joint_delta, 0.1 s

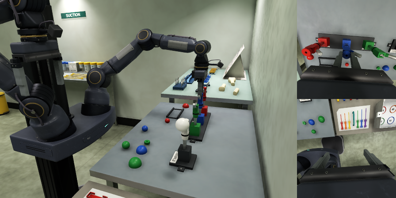R joints -32 -20 -22 101 -27 100 7, 271 -330 1159, 0 0 -100, 0 -100 0, 110. L joints 14 47 22 55 -36 83 -173, 607 294 983, 0 0 -100, -1 -100 0, 25. Torso joints 499. Base. Camera 769 -735 1294, -38 87 -31, 92 39 -4

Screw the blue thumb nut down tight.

R500500500500500499500500 L499498499501499499502476 B500500500
